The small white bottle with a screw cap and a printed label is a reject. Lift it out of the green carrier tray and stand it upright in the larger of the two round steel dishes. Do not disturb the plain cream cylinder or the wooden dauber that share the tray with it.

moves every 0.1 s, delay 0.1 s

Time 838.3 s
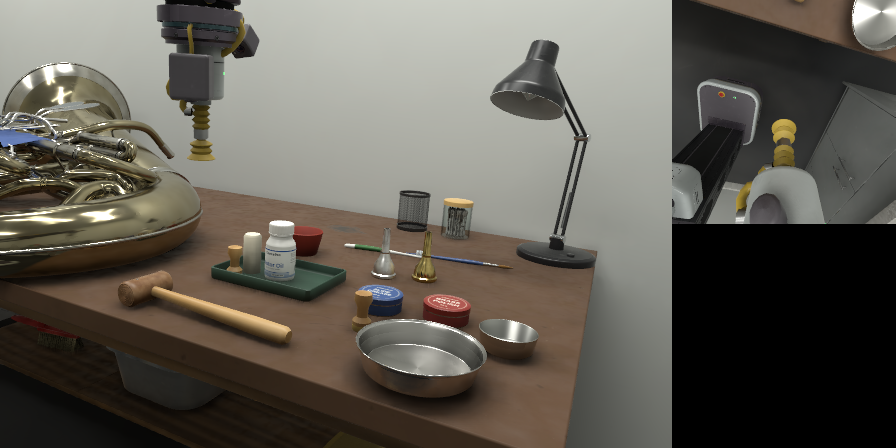C512 R475512371500600508600500503040e453472357

hold
R500500504
R500501509501500499500
R501503518502500495500
R501504525505499491500
R501504530507499487500
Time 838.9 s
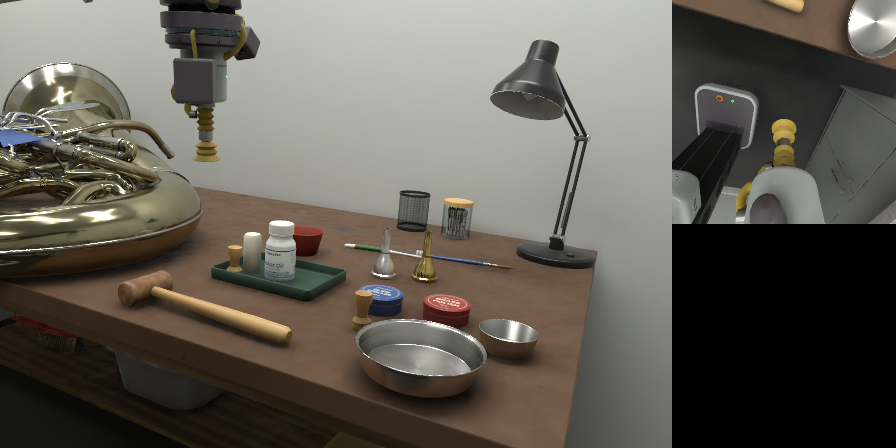C512 R475513377506599511600494503040e451473361

R501504530509499485500
R501504530510498483500
R501504529511497483500
R502504529511497483500
R502504529511497484500
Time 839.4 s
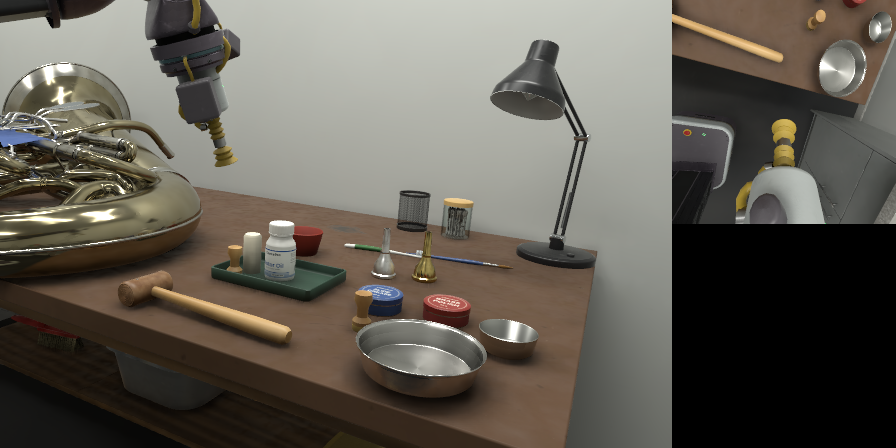C512 R477515392532591526594466503040e441478367

R501503529511497484500
R501503528511497484500
R501504529511497484500
R501504528511497484500
R501505534510496486500
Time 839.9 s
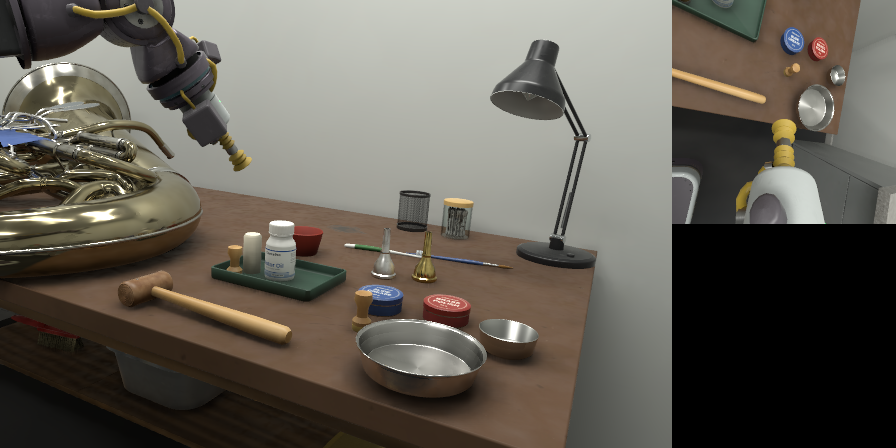C512 R478517406554573542580441500040e433487371

R502506542508495489500
R503508552504494493500
R502509555500493498500
R502509551495493504500
R502509543490494509500
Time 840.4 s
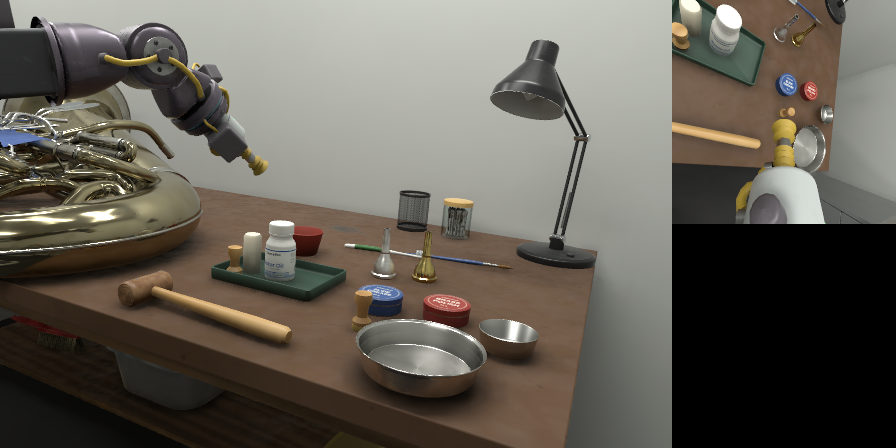C512 R480521430555566551575434505040e436493389

R502508536486496512500
R501507533485496512500
R501508532485496512500
R501508531485496512500
R501509531485496513500
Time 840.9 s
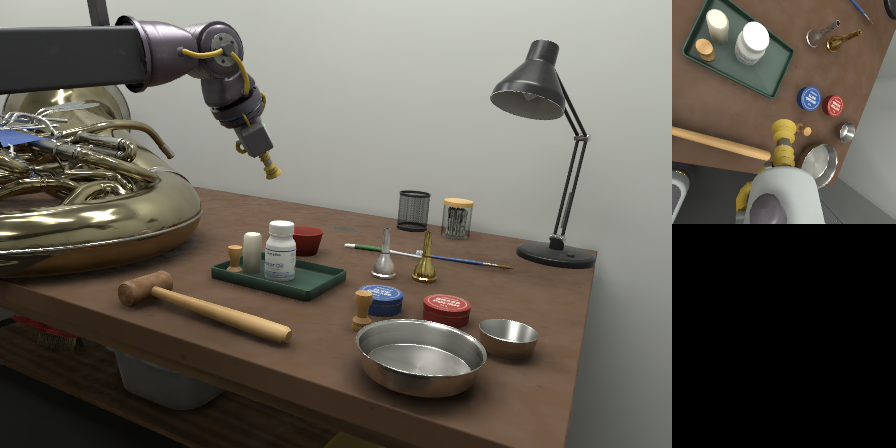C512 R482525447536586536586454524040e447487412

R501510531485496513500
R502511530485496512500
R502511529485496512500
R501512529485496512500
R501512528486497512500
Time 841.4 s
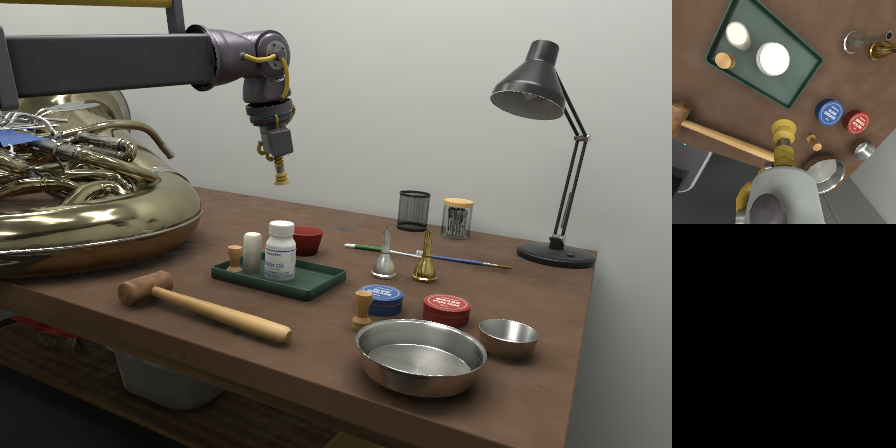C512 R484530462513598515591482538040e461487436

R501513527487498510500
R502515526490499508500
R501514521493499505500
R500510516
R500505508499500501500
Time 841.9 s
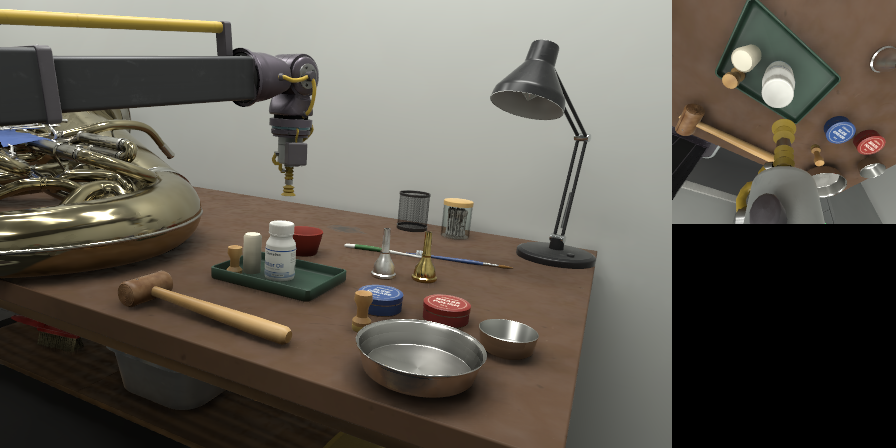C512 R485537473500600500591500542040e468491454

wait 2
R500500500
hold
R500501500
R497506501
R494513501
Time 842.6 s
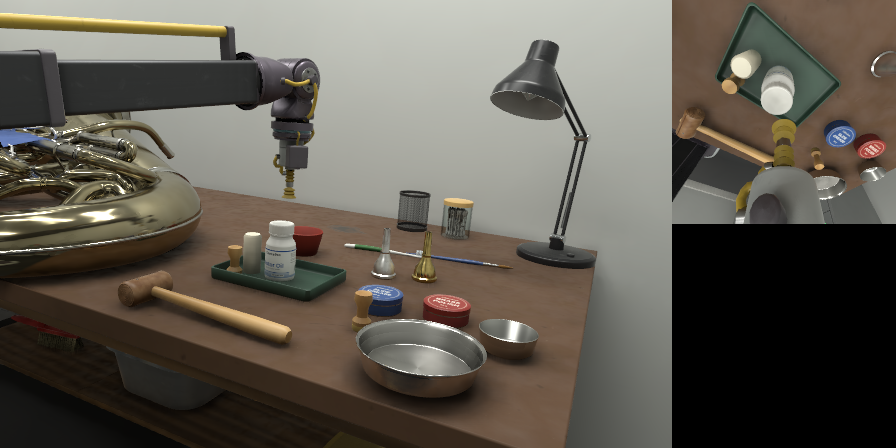C512 R485538474500600500591500541040e468492455

R493521501
R495525500
R497522500
R499516501
R499510501
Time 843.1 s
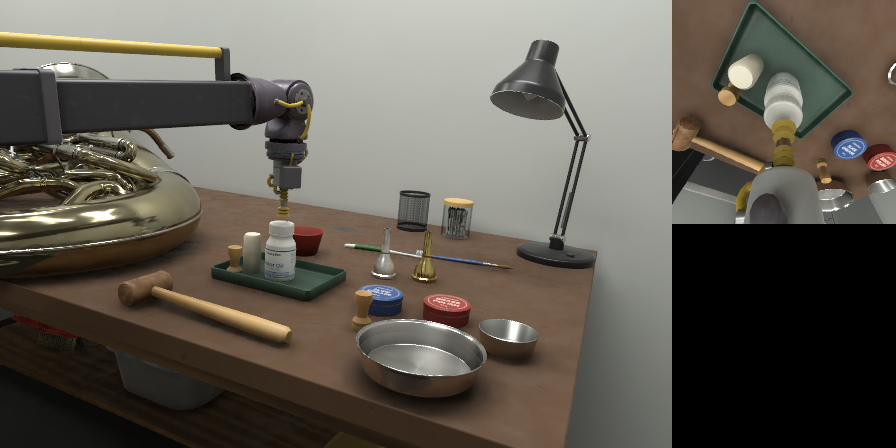C512 R482547474500600500591500541040e466501455

R500507500500500500460
R500505500
R500505500
R500504500
hold
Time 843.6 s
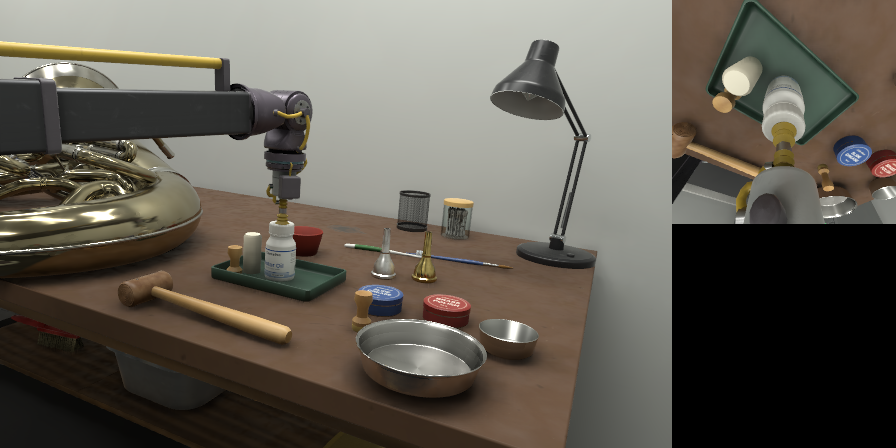C512 R482550475500600500591500541000e466503455

hold
hold
hold
R500498500
R500492500
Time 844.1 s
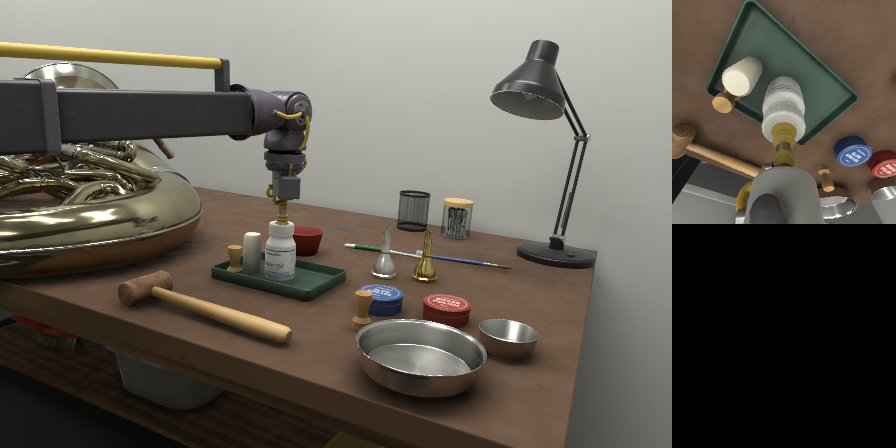C512 R482550475500600500591500541000e466503455

R500479500
R500467499
R500456499
R502449497
R510450486
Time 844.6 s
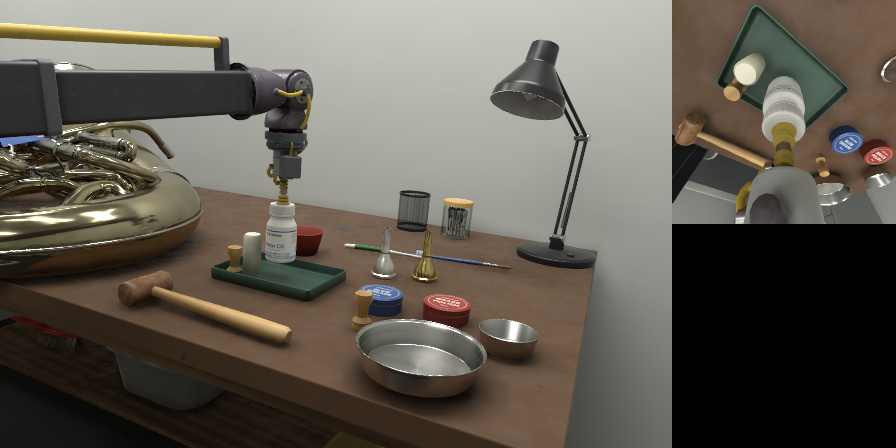C512 R482536474500600500591500541000e466489455

R519458474
R527473463
R529484458
R532493454
R532497453
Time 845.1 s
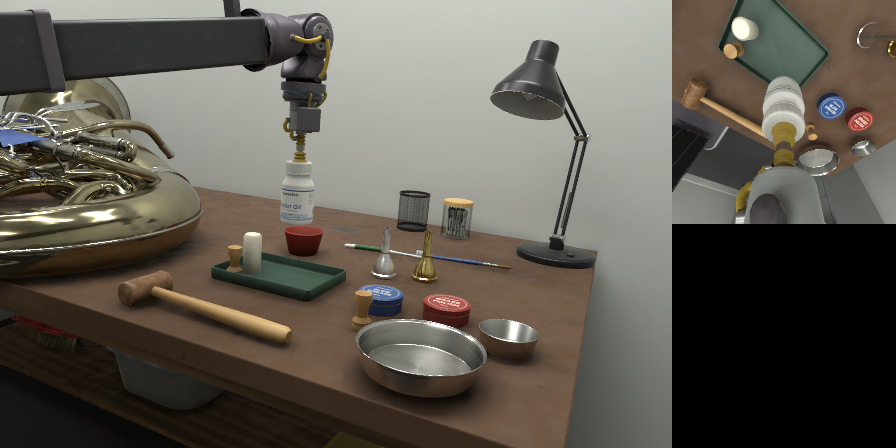C512 R492521459500600500591500541000e476477439

R533499453
R534499453
R533499454
R532500454
R532500453
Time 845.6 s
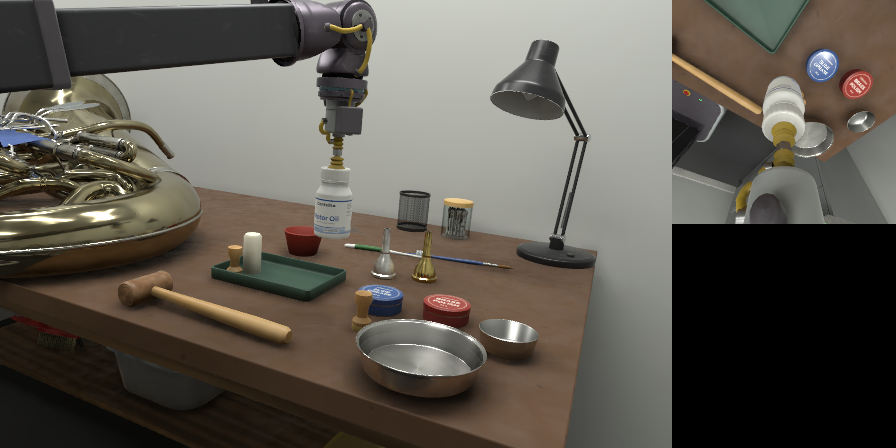C512 R507521435500600500591500541000e489477417

R533499453
R533500454
R533502454
R532507454
R531513456
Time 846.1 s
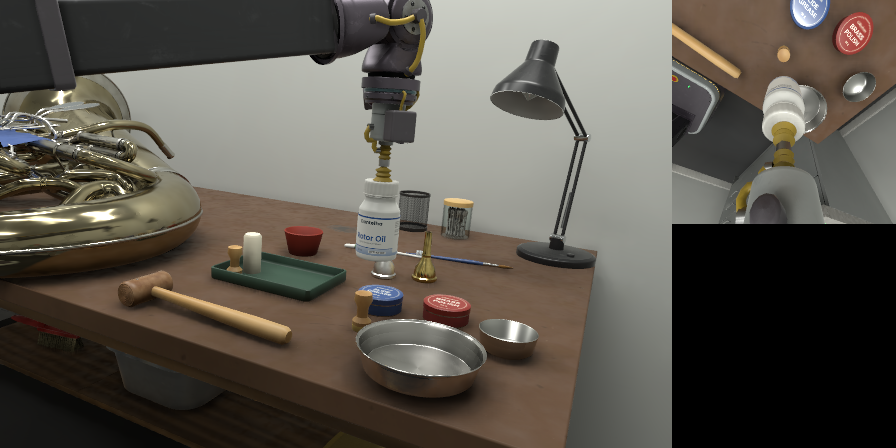C512 R522522411500600500591500541000e502478396

R527521462
R521526470
R513528481
R507526489
R503519496
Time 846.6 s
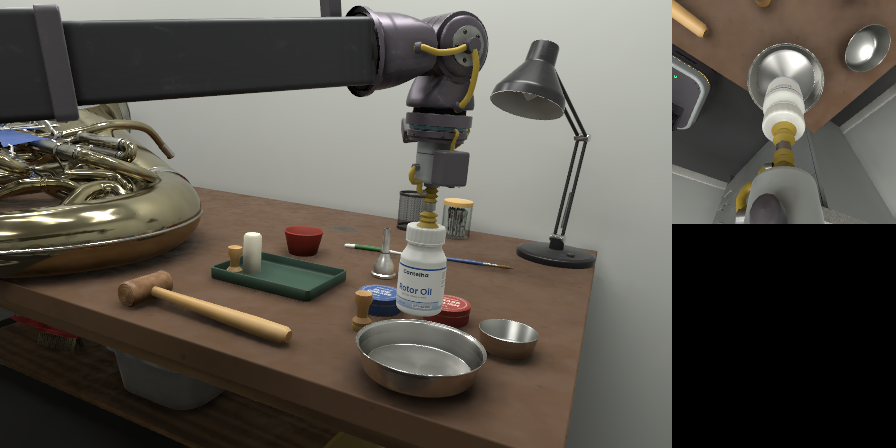C512 R532533395500600500591500541000e510489384

R501513498
R500505500
hold
hold
hold
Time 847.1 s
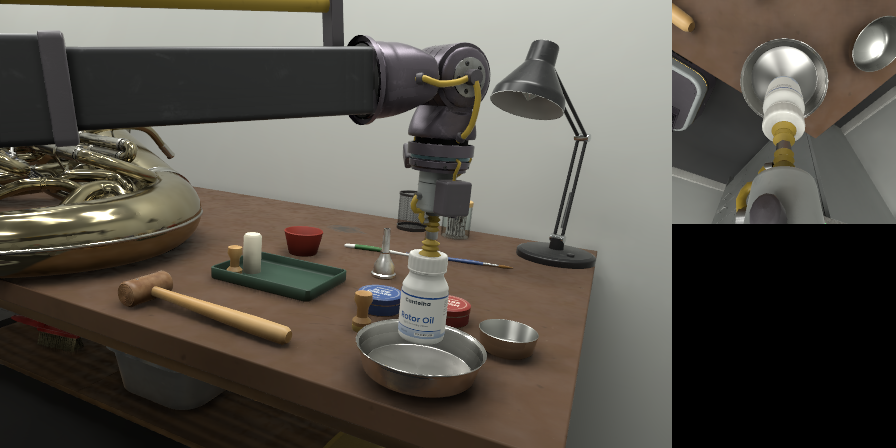C512 R532538395500600500591500541000e510492384

R500500500
R500503500
R500505500
R500506500
R500505499
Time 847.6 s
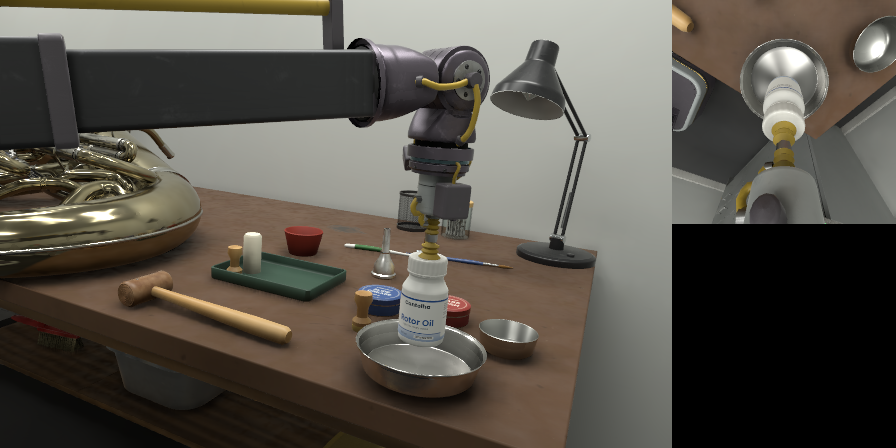C512 R532539395500600500591500541000e510494384

R500505499
R501505499
R501506500
R500506500
R500505500
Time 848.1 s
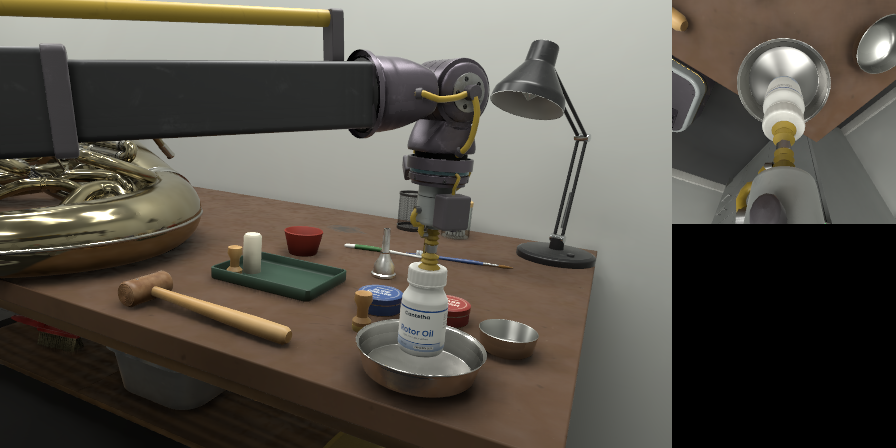C512 R533542394500600500591500541000e510497384

R500505500
R500505500
R500505500
R500505500
R500505500
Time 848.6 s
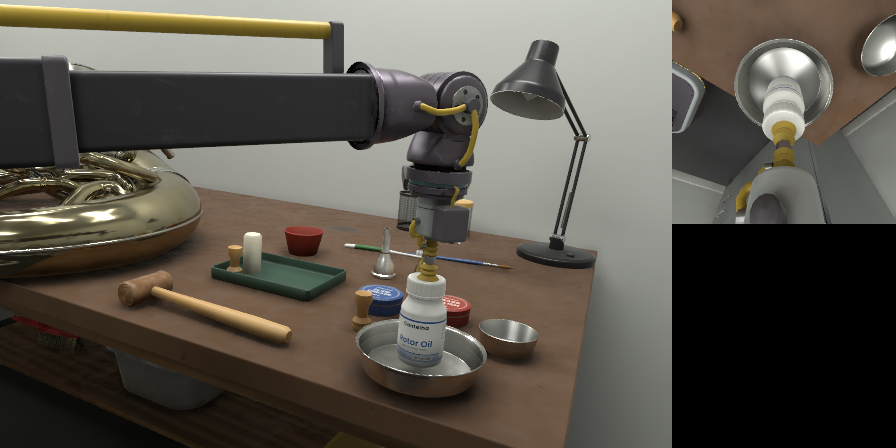C512 R533545394500600500591500541000e510499384

R500506500
R500506500
R500506500
R500499500
hold
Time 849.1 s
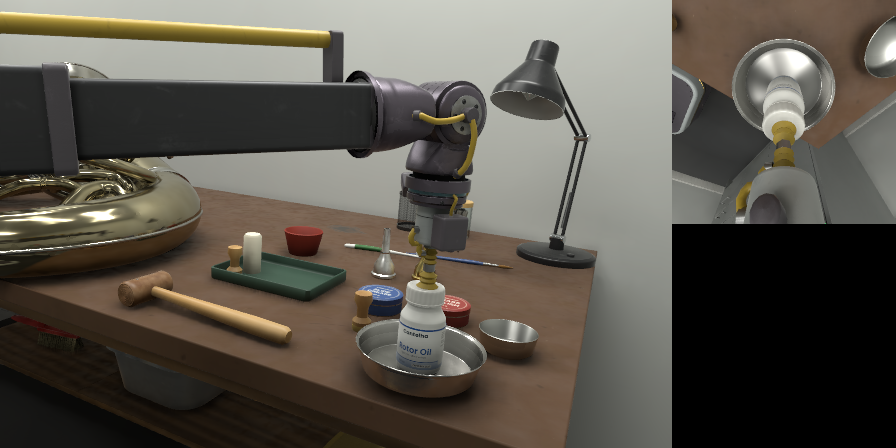C512 R533547394500600500591500541000e510501384

hold
hold
hold
hold
R500500500500500500530
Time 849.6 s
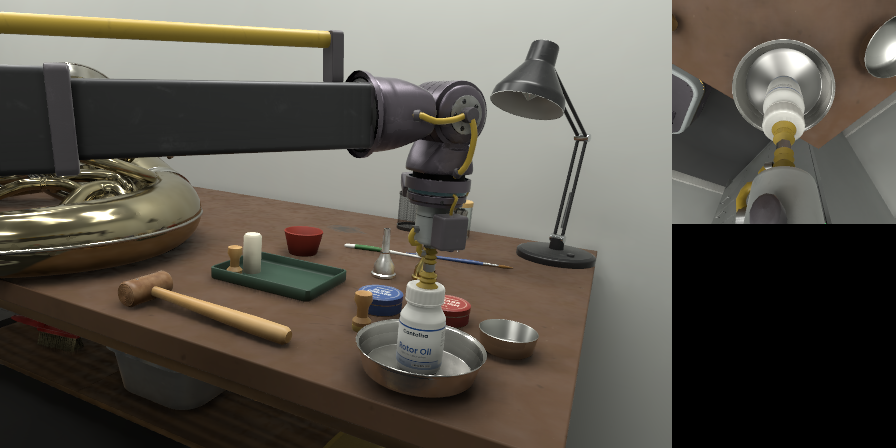C512 R533547395500600500591500541000e510500384

hold
hold
hold
hold
hold
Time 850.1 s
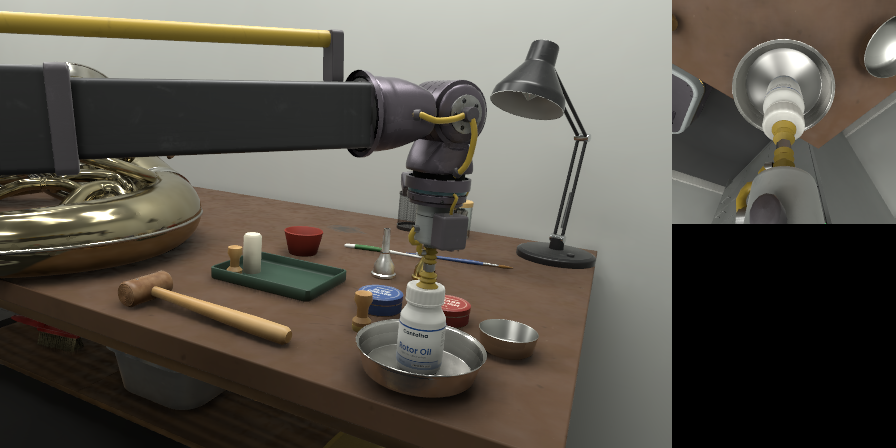C512 R533547394500600500591500541040e510500384

R500500500
R500497500
R500493499
R499485499501500499500
R498480499502500497500
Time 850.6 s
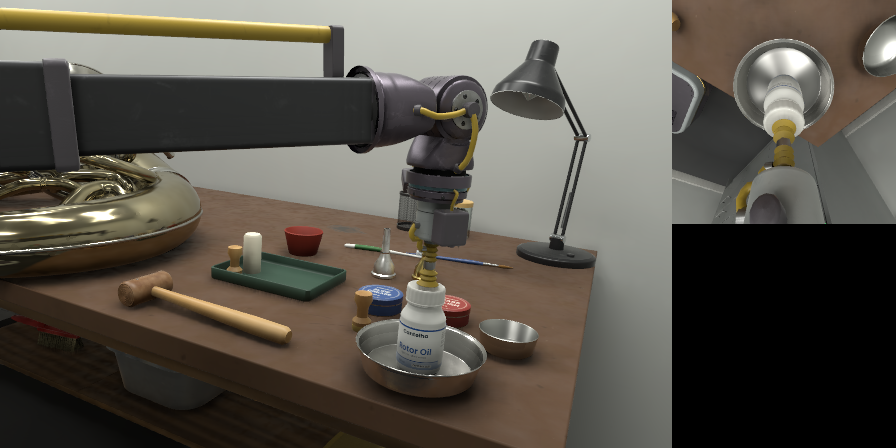C512 R533544394500600500591499541040e510498383

R497479499504500493500
R497482499506500489500
R496484498508500486500
R496483497509500484500
R494483496510500483500
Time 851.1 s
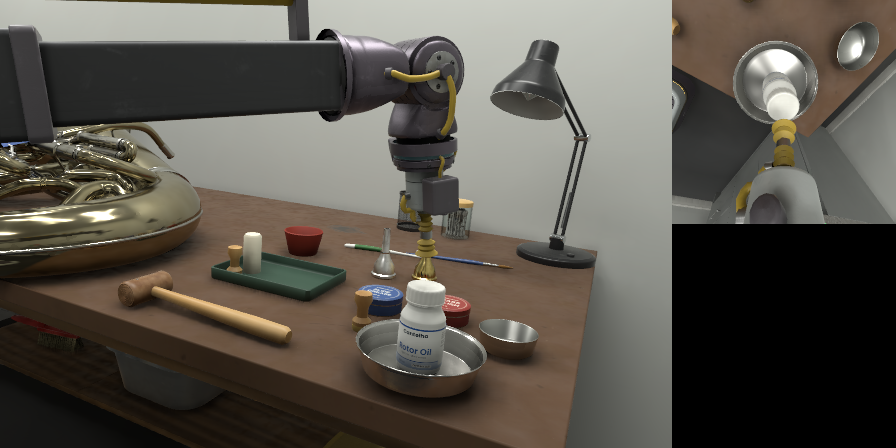C512 R531535394519598510589478540040e499491378

R493484496510500483500
R492485496509500483500
R491486495509500483500
R490487494509500483500
R489488493510500483500
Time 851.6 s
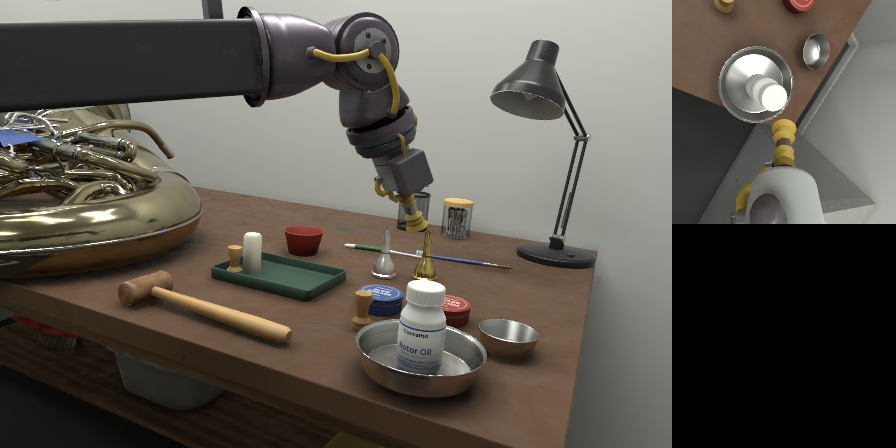C512 R527528391547585523578448535040e482490370

R488489493510500483500
R487490493510500484500
R486492492509500485500
R486493492507500487500
R486495492505500491500
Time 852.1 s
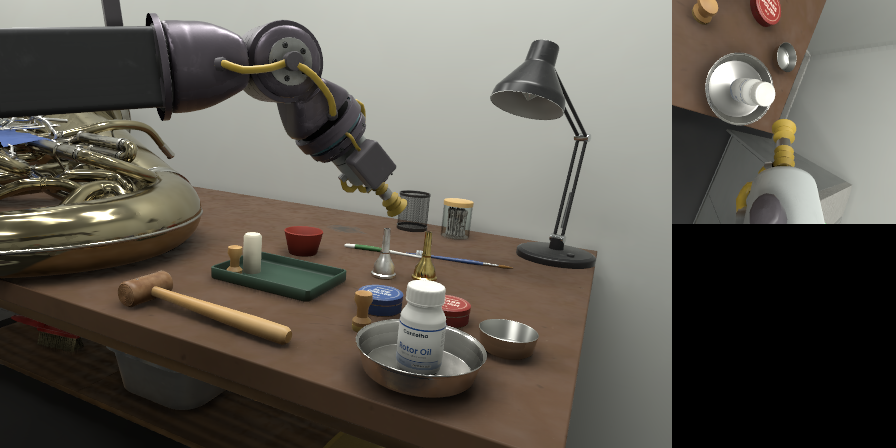C512 R520523388568566534560425526040e465495361

R489496494503500495500
R493498496501500498500
hold
hold
hold
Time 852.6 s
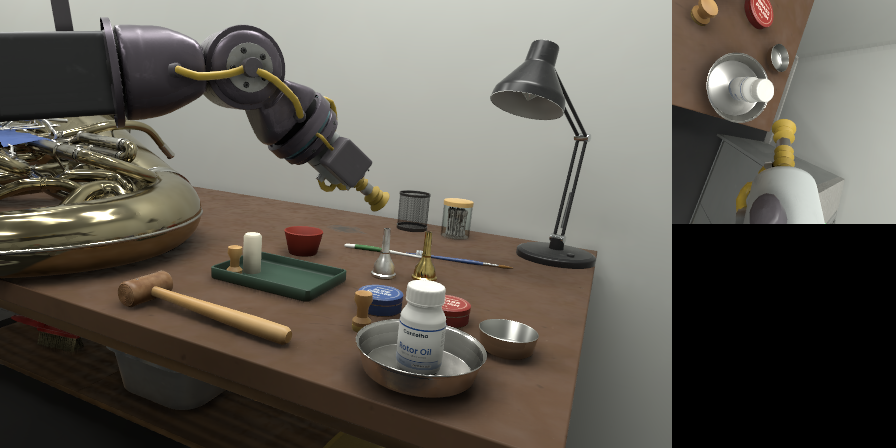C512 R517522387571561535557421524040e461495359

hold
hold
hold
hold
hold
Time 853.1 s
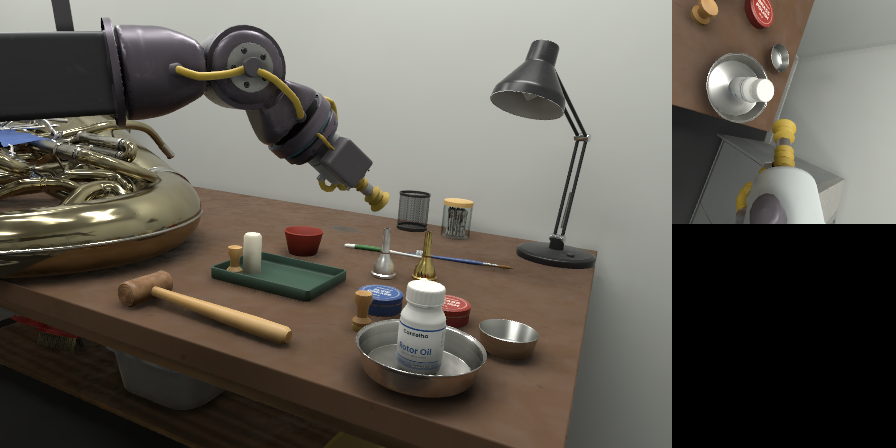C512 R517522387571562535557421524040e461495359

hold
hold
hold
hold
hold
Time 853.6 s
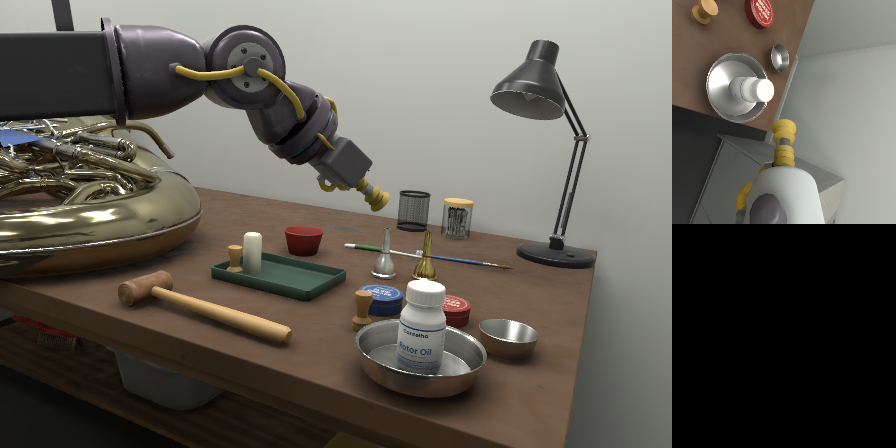C512 R517522387571562535557421524040e461495359

done
